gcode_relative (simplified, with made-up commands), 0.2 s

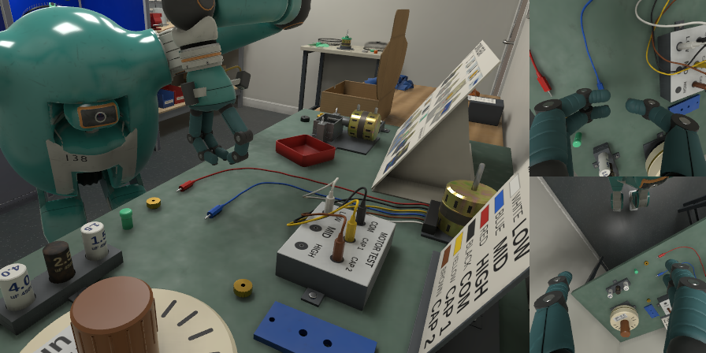R 355 -110 333, 0 0 -100, 0 100 0, 126, tips 0 -75 146, 12 74 147, -12 74 147. L 554 131 98, 23 14 -96, 95 20 25, 18, tips 0 18 130, 12 -17 131, -12 -17 131. Base. Camera 1033 -115 338, -75 50 -44, 53 84 5

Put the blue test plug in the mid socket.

T2 G91 G1 X-3.1 Y-3.1 Z-5.5 A-4.5 B3.8 C5.6 S17.6
